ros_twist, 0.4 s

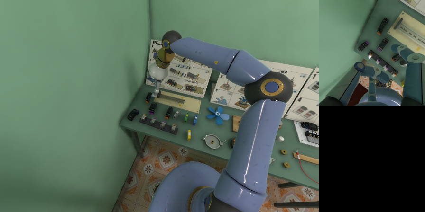R 456 383 212, -3 35 -94, 4 -94 -35, 80, tips 0 28 102, 50 29 147, -50 29 147. Base. Head 20 53. Camera 10 177 686, 57 21 -80, 35 -94 0

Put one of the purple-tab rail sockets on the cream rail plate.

twist: {linear: {x: 0.000, y: 0.000, z: -0.026}, angular: {x: 0.00, y: 0.00, z: 0.00}}
gripper: {position: 0.079}
thumb: {thumb_x: 0.000, thumb_y: 0.000, thumb_z: 0.000}
index: {index_x: 0.000, index_y: 0.000, index_z: 0.000}
middle: {middle_x: 0.000, middle_y: 0.000, middle_z: 0.000}
cmd_vel: {linear: {x: 0.000, y: 0.000}, angular: {z: 0.000}}
head: {pan: 0.00, tilt: 0.00}
